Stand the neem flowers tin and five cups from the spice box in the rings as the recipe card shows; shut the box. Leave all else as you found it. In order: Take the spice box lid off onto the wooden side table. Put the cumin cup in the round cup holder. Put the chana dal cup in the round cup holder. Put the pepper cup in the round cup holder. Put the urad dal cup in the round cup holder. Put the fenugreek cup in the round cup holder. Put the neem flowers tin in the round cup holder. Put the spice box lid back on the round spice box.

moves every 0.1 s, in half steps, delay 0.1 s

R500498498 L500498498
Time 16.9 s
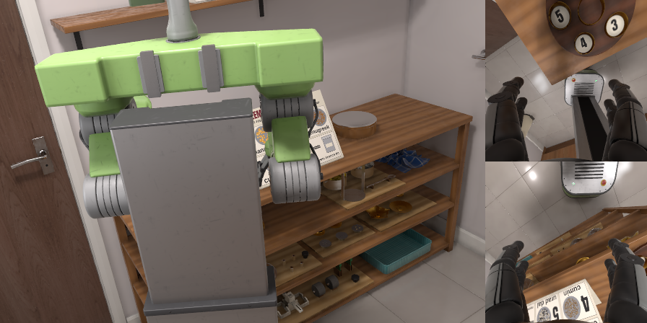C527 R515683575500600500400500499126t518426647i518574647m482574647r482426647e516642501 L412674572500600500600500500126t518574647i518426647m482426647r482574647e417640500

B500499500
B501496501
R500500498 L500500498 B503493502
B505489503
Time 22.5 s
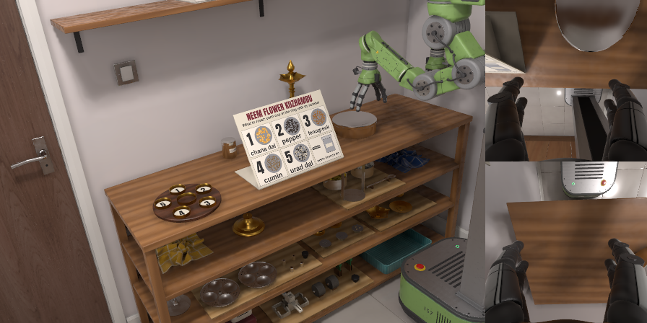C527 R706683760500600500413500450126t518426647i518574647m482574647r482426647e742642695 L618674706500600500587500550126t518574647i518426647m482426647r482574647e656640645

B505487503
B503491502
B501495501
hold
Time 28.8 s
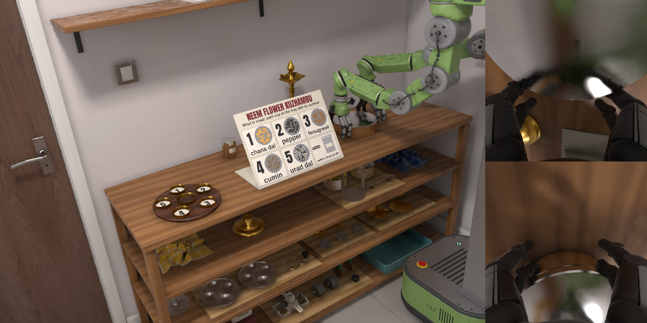C527 R635715763507599488551486415100t518442647i518558646m482560646r482442646e693633729 L589714735492599511552514415103t518558647i518440646m482442647r482558647e643661669

R493492496494502497500m500497501 L513494504509502505500
R493490496490504496500m500495501 L513494504511502505500i500504501
R496488496490504496500m500493501r500502501 L511492503511502505500t501499500
R499484496493504496500m500492502r500504501 L511492503511502505500i500507501
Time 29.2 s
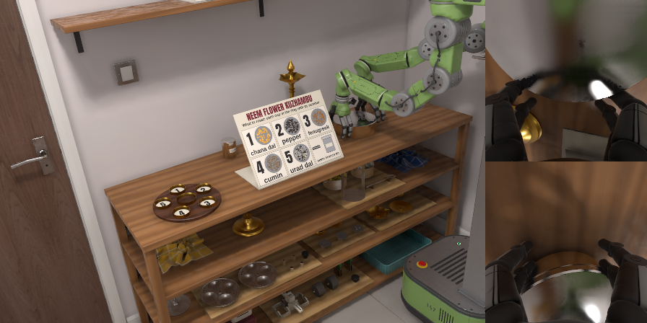C527 R634715763510598483552480417100t518442647i518558646m482564645r482439646e689628733 L589714736489598517551520416108t518560647i518436646m482442647r482558647e645662666

R501486493m500490502e482458513 L511494500509502505500t501497500i500510502
R500490500501504501500m500489502r500506502e501504501 L507494498501504501500t501494500i500509502m500504500r500496500
R507490504507506504500m500488502r500507502e538586478 L500498497493508496500t501491501i500514503m500510501r500490501
R520488502510506507500m500488502r500507501e560620464 L493498496489506492500t500489501i500518503m500514501r500486501
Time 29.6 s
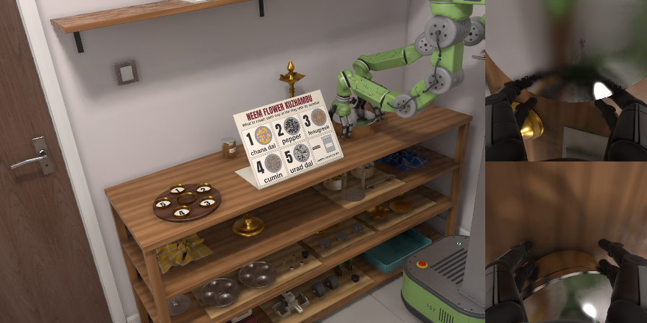C527 R634714764511598482551479417100t518442647i518558646m482563646r482440647e687624735 L589713735488597519551523417107t518558646i518436646m482444647r482556647e647663664

R524482501511504508500m500488502r500503500e552588466 L490490493486502492500t500502500i500506501m500496500r500504500
R518480501513500507500r500499499e536554474 L490482493486500492500i500500499m500491499r500509499
R511478500514500508500m500502500r500497499e529540475 L493476496484500490500i500496498
R506478497514500508500m500506499e522530477 L500476500486500492500i500497499
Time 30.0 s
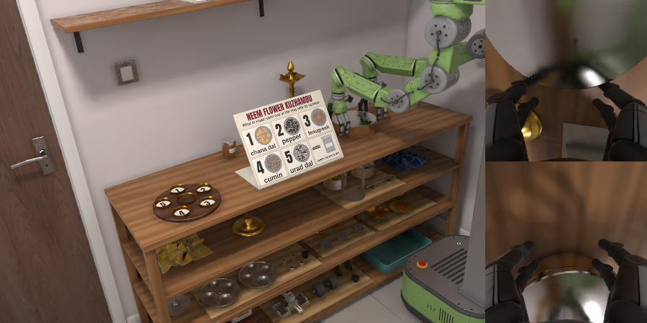C527 R637711765504600492552491415100t518442647i518558646m482551648r482444647e698645728 L587711734495599509551510415097t518557647i518445647m482444647r482556647e641659670

R498480493513500507500m500507499e515520478 L507478507487500493500e481480531
R494486492510500504500r500499500e505510486 L513486507489500495500
R493494490e496500493 L514492508
R493498493e493494499 L513498507
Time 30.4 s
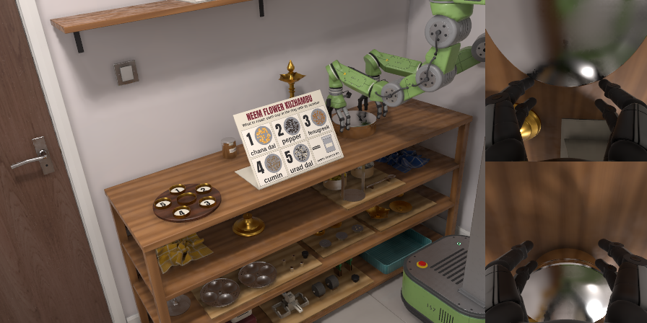C527 R636707764500600500552500414100t518442647i518558646m482557647r482442646e702650723 L588708735500600500552500414100t518558647i518442646m482442647r482558647e638654675

R496498496e493494502 L510498504
R499494496 L510494501
R499488496 L510490501
R499480496 L507482501t501499500
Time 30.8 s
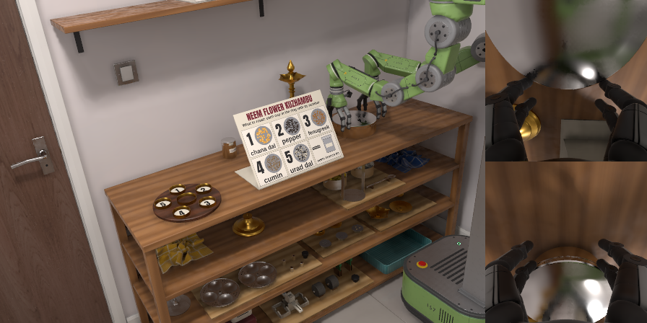C527 R635707763500600500551500414100t518442647i518558646m482559646r482441646e701650723 L589707735500600500552500415103t518559647i518440646m482442647r482558646e638654676

R499472496499500501500m500498500 L506474503i500503501
R499470496m500497500r500502501 L506472503i500504501
R500470497 L507472501t501498500
R500476497m500496501r500503501 L507478501i500505501
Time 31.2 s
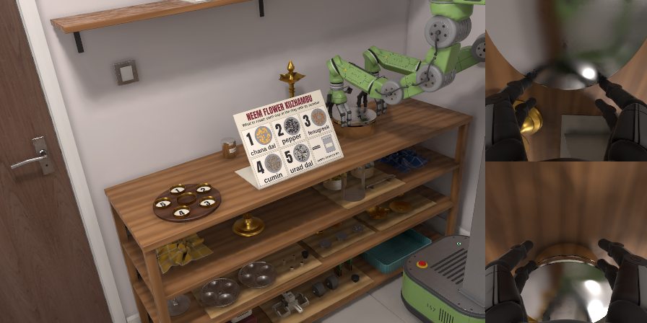C527 R635703763500600500551500414100t518442647i518558646m482560646r482440646e701649723 L589702736499600500552500415103t518559646i518440646m482442647r482558646e638653676

hold
R499494496m500495501r500504500 Li500505501
Li500506501
hold
Rm500494501 Lt500497501
